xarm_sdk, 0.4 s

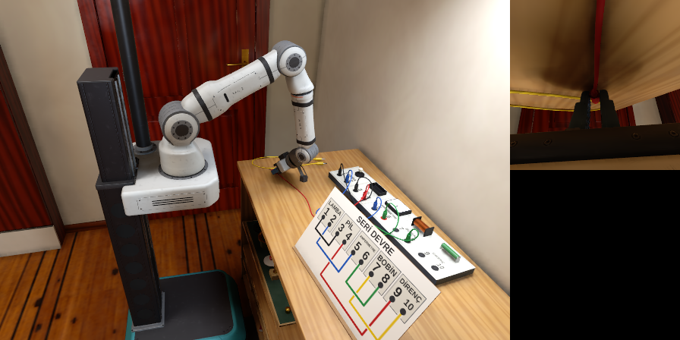R 445 202 21, -36 60 -71, -86 -51 0, 12. Base. Camera 86 -1037 817, 18 83 -53, 98 -20 2
arm.set_servo_cartesian([444.5, 201.9, 20.8, -179.7, 44.7, -58.9])
arm.set_gripper_position(96)
base.move(0.0, 0.0, 0.0)

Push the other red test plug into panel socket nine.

arm.set_servo_cartesian([447.7, 192.5, 107.2, -168.2, 36.5, -48.2])
arm.set_gripper_position(3)
base.move(0.2, 0.0, 0.0)
